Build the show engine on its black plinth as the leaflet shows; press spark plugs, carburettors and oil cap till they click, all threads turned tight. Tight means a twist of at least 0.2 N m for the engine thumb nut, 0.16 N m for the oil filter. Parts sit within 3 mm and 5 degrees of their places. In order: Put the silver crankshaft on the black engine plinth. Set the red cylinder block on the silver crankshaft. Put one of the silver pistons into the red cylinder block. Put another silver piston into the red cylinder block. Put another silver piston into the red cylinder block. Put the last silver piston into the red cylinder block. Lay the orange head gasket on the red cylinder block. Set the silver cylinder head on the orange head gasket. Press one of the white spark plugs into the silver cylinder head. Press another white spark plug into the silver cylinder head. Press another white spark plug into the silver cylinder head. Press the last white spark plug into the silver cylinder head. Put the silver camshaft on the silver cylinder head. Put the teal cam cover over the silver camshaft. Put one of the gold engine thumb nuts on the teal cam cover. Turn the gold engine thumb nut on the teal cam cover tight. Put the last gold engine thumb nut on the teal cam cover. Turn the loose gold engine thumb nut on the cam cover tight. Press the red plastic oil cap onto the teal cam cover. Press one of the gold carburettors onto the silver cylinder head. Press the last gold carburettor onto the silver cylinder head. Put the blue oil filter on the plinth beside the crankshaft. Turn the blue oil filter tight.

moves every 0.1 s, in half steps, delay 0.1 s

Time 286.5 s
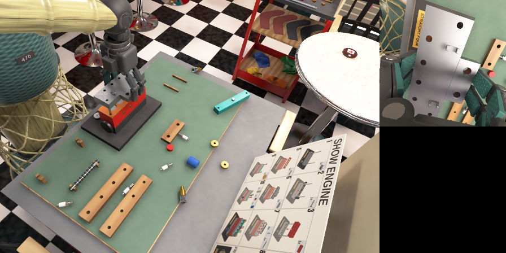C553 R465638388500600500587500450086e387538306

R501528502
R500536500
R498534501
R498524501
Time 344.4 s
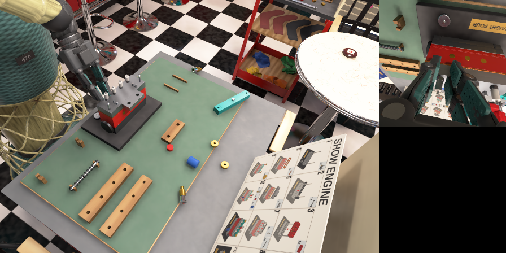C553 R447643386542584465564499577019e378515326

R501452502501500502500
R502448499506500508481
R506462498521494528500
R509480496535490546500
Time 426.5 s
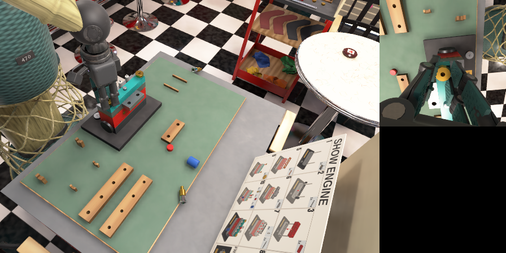C553 R456636373500600499439500579021e367503339

R503498501500500500509
hold
R498500501
R498498501500474500500
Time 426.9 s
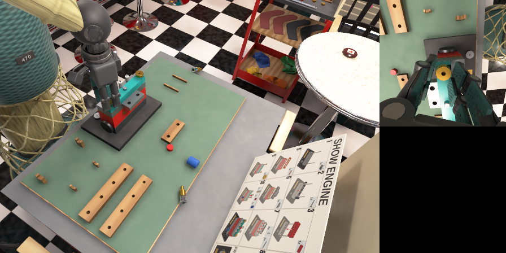C553 R456635373500600500439500580030e367503339

R500498500500428500500
R501498497500398500500
R499500498500388500500
R500500500500386500500
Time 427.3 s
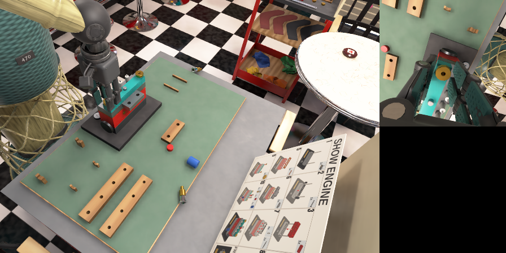C553 R456635373500600500403500525030e367512323

R501500502500388500500
R500500500500388500500
R500502500500388500500
R500500500500388500500
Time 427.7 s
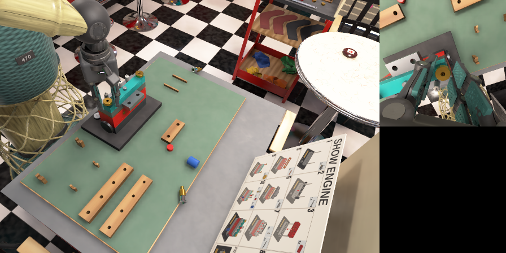C553 R456635373500600499417500444030e369525307

R501500502500388500500
R501502502498388501500
R500502500498388501500
R500500500501390502500
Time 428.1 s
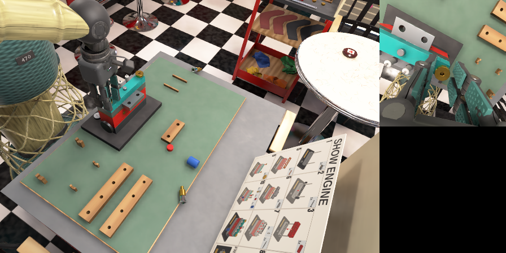C553 R456635373500600499487499401030e371537297

R500500500501392502500
R500500500500392500500
R501500502500392500500
R501500502501392502500
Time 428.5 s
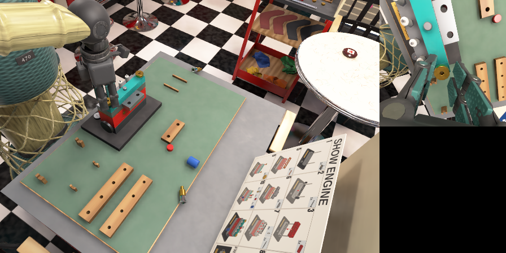C553 R456635373501600499563499422030e373548290

R500502500499394503500e513550475
R500502500498394501500
R498502501500392500500
R498500501501392502500
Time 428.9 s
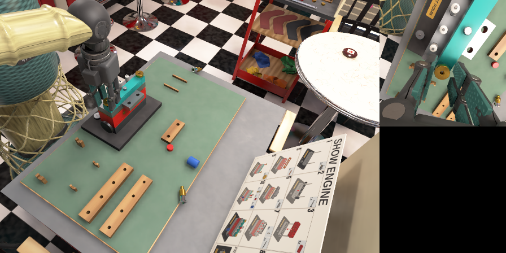C553 R456635373500600499600499492030e375558285

R500500500501392502500
R503500501500394500500
R501500502500394500500
R499500503498394501500e512540488
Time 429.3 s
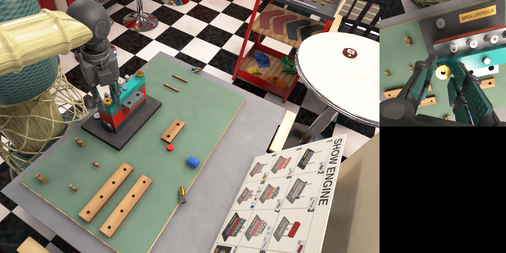C553 R456635373500600500575500566030e377566282

R500504500498394501500
R500506500501394502470
R500504500501428502500
R500502500500472500500
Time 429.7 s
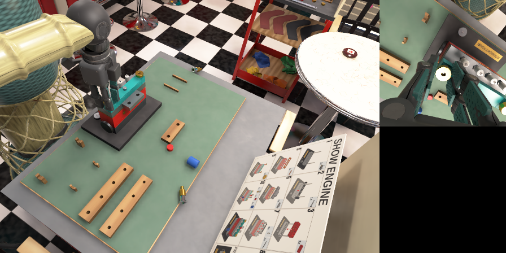C553 R456635373500600500515500599022e379573280

hold
hold
hold
R502502499498546501500
R502502499499590498500e495472509
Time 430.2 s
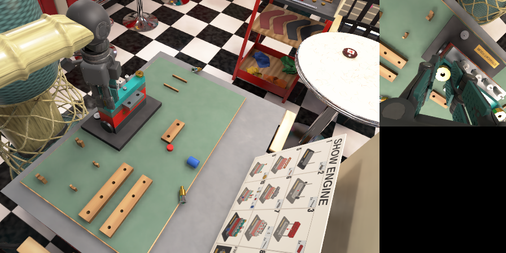C553 R456635373500600500516500599021e379572280

R502502499499608498500
R501502497500610500500
R501502497500608500500
R502500499500610500500e492464512
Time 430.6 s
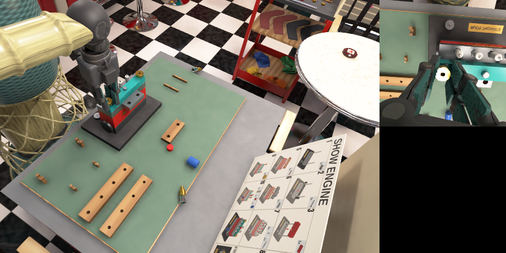C553 R456635373500600500581500559021e377564282

R502500499497610499500
R502500499497610499500
R502500499499610498500
R502500499499610498500e490462517
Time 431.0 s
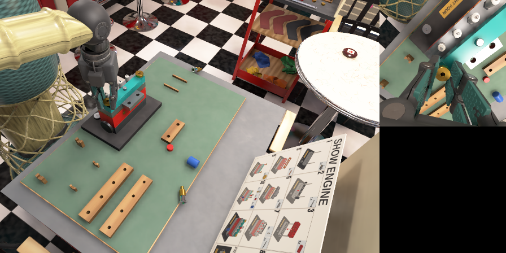C553 R456636373500600499599500483021e375556286

R502500499499610498500
R502500499499610498500
R502500499499610498500
R502500499499608498500
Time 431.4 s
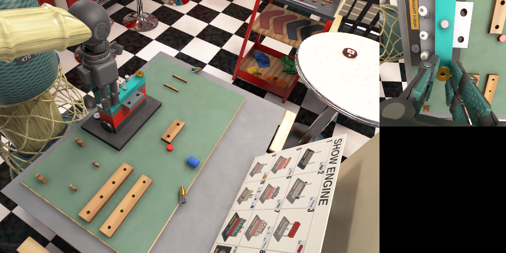C553 R456636373500600500556500417021e373547291

R502500499500610500500
R502500499500612500500
R502500499497614499500e492446538
R500500500497614499500
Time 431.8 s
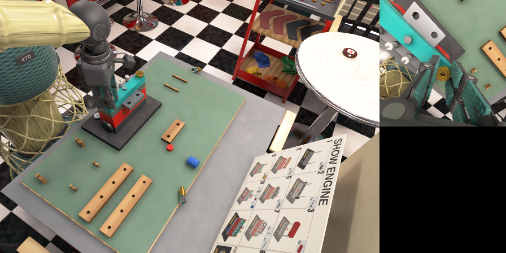C553 R456636373500600500477500403021e371536298

R502500499498614501500
R502500499500612500500
R500500500497612499500
R500500500497612499500
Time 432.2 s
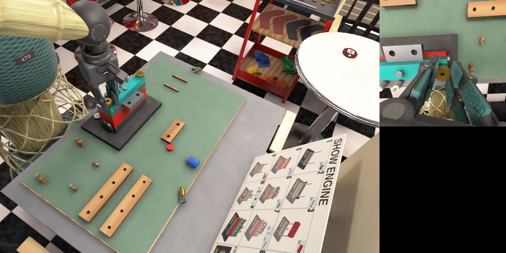C553 R456636373500600500412500453021e369524308

R500500500498612501500
R500500500500612500500
R500498500498612501500
R501498502498612501500
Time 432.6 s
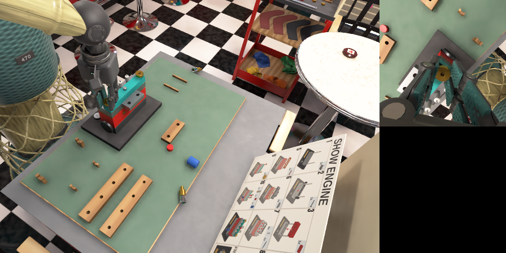C553 R456636373500600500406500534021e367511324

R503498501498596501500
R502498499497552499500
hold
hold
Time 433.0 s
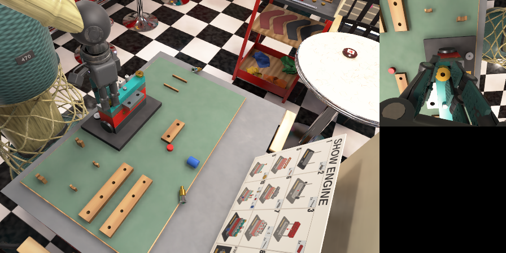C553 R456636373500600500438500578021e367505335

R502498499500500500510
R502498499500500500509
hold
hold
